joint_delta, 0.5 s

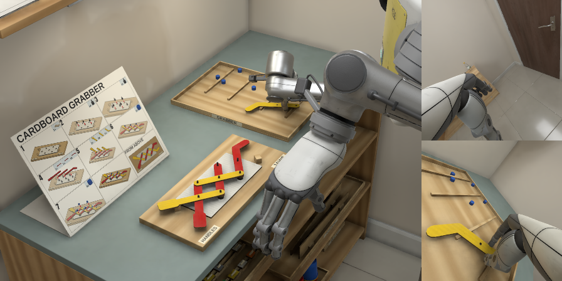R joints -10 13 7 99 -26 -95 84, 327 -544 26, -13 -3 -99, -10 -99 4, 7, tips 16 33 134, 17 67 135, 7 47 76, -11 44 68. L joints 120 137 -102 137 -108 91 -111, 325 507 480, 0 -1 -100, -64 -76 1, 104, tips 9 10 133, 25 -112 135, 6 -113 135, -11 -113 131. Torso joints 913. Base. Camera 345 1254 1159, 10 -81 -58, -99 -10 -4

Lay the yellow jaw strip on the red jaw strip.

R453539474611539519393493t501511497i501491497m500500495r500501495 L500501499501499499501500 T501 B500500500
